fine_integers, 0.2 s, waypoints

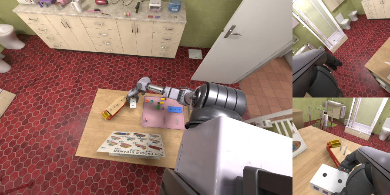R 413 -345 129, -14 36 -92, 94 35 -1, 46, tips 14 17 124, 23 77 125, 5 77 125, -12 42 56, -28 40 51. L 242 294 698, 0 0 -100, -100 0 0, 96, tips 15 12 123, 26 -105 124, 5 -106 125, -16 -106 122, -40 -102 103. Base. Head -69 65. Camera 181 -56 980, 15 -39 -91, -94 -35 0
41334,-34470,12868,-15977,-22982,-3117,4559,1419,1666,12447,2322,7716,12517,500,7735,12522,-1174,4244,5581,-2780,4041,5098,24169,29394,69779,-22201,22205,20,9600,1502,1197,12309,2592,-10542,12444,500,-10618,12530,-1612,-10637,12167,-3973,-10203,10318,0,0,0,-12086,11396

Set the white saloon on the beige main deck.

47389,-31777,13229,-18993,-21005,-3701,3131,1926,5676,11123,2127,5672,12035,500,5582,11828,-1163,4248,5573,-2761,4052,5100,24157,29400,69805,-22203,22213,4,9600,1500,1194,12310,2592,-10540,12445,500,-10616,12531,-1612,-10636,12167,-3972,-10202,10319,-1,3,1,-12074,11397
